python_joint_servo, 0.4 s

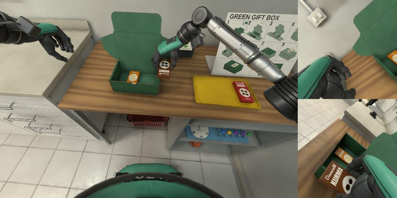R joints 72 32 -58 79 91 -77 -46, 552 -72 127, 0 -1 -100, 11 99 -1, 51, tips 15 13 124, 21 79 125, 4 79 125, -12 79 122, -28 76 109. L joints 81 88 -66 126 66 -55 37, 497 296 233, 22 -3 -98, -96 15 -22, 29, tips 15 -25 124, 21 -68 126, 4 -69 125, -12 -70 122, -27 -71 109. Torso joints 258. Base. Head 0 49. Camera 124 0 480, 57 0 -82, 0 -100 0
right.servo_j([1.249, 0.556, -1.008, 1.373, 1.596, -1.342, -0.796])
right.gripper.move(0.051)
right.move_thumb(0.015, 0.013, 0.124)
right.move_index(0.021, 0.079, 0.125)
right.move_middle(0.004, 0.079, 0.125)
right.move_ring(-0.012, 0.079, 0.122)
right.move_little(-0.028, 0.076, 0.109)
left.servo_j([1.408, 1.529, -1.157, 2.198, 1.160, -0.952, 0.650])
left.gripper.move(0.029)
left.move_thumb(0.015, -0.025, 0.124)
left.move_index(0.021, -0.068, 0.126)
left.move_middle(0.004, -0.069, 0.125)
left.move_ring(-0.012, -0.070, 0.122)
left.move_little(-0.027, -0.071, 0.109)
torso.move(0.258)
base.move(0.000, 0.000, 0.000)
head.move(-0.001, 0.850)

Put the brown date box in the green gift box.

right.servo_j([1.303, 0.341, -1.048, 1.218, 1.521, -1.308, -0.741])
right.gripper.move(0.036)
right.move_thumb(0.016, 0.024, 0.124)
right.move_index(0.021, 0.074, 0.125)
right.move_middle(0.004, 0.075, 0.125)
right.move_ring(-0.012, 0.078, 0.122)
right.move_little(-0.028, 0.075, 0.109)
left.move_thumb(0.015, -0.026, 0.124)
left.move_index(0.021, -0.069, 0.126)
